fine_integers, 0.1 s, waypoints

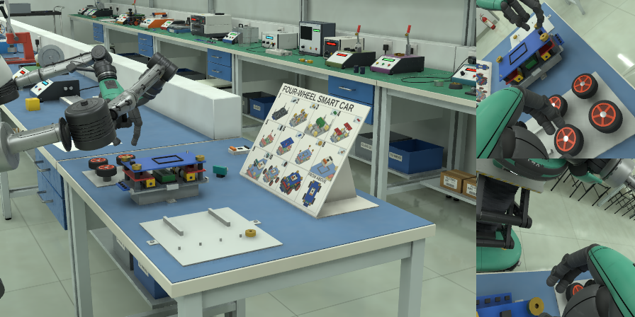R 524 -59 155, 0 1 -100, -80 60 1, 32, tips 15 23 124, 24 70 125, 7 70 126, -10 40 66, -22 39 60. L 568 233 136, -1 0 -100, 0 100 0, 31, tips 15 -23 124, 24 -70 125, 6 -70 125, -10 -40 66, -22 -39 60. Base. Camera 13 -1728 583, 43 86 -27, 89 -45 -1
52352,-5881,15538,-13981,28130,131,3186,1529,2344,12450,2368,7041,12543,666,7018,12561,-981,4025,6622,-2152,3931,5984,56836,23317,13643,-74,-31366,7,3127,1513,-2349,12410,2380,-6995,12526,629,-6958,12490,-977,-4048,6564,-2158,-3917,5981,0,0,0

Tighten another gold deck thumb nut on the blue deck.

52400,-5920,15098,-15511,27332,-5,3165,1531,2323,12451,2368,6951,12561,663,7024,12558,-985,4024,6633,-2135,3933,5990,56842,23329,13750,-182,-31421,13,3115,1503,-2306,12415,2369,-7037,12514,652,-6996,12476,-983,-4090,6491,-2135,-3923,5877,-10,9,5
